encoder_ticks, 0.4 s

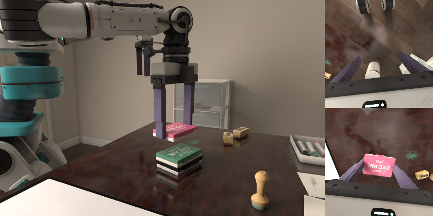R joints 56 74 -52 84 81 -94 69, 442 -514 86, 0 1 -100, 88 48 0, 98. L joints 100 5 -87 73 -81 97 -112, 484 -20 212, 0 0 -100, 0 100 0, 128. Torso joints 300. Camera 235 -1011 242, 32 93 -19, 95 -33 0
2682,2884,1458,3007,2966,980,2832,98,3189,2107,1062,2873,1121,3152,776,128,300

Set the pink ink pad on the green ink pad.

2669,2889,1459,2950,2959,1004,2779,90,3189,2107,1062,2873,1121,3152,776,128,300
